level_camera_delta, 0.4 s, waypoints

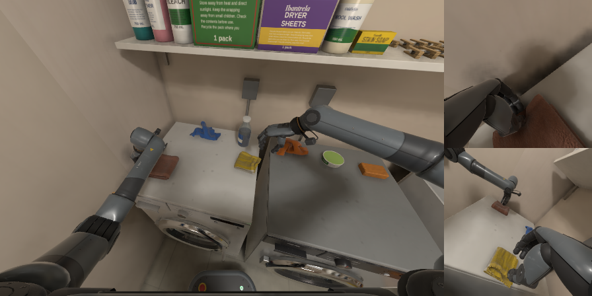R 196 453 439, -11 99 2, -89 -10 45, 31, tips 17 23 124, 26 71 125, 6 71 124, -15 71 121. L -381 609 490, 19 98 0, 95 -18 -27, 10, tips 17 -35 122, 25 -61 124, 6 -63 124, -14 -59 121. Base. Head 0 46. Camera 1478, 0 72 70, 100 0 0

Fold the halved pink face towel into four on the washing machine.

R500500500t500500500i500499500m500499500r501499500 L504500499500500500490t502479492i499512496m500508497r500503500 B500500500
